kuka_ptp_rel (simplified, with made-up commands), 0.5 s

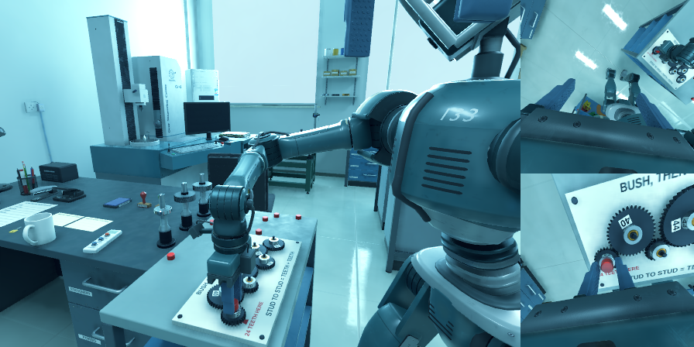R joints 77 23 -93 93 -103 83 -83, 448 -54 55, 0 0 -100, -43 -90 0, 29. L joints -11 140 46 96 144 -103 40, 341 239 492, 0 0 -100, 0 -100 0, 110. Torso joints 419. Base. Camera 462 427 445, -14 -96 -26, -99 14 0

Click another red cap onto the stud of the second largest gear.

R: PTP_REL {A1 2.82, A2 6.43, A3 2.14, A4 -1.78, A5 3.43, A6 1.69, A7 -8.31}
R: GRIP(37.3)
L: PTP_REL {A1 0.04, A2 -0.02, A3 0.00, A4 0.05, A5 0.01, A6 0.00, A7 0.03}
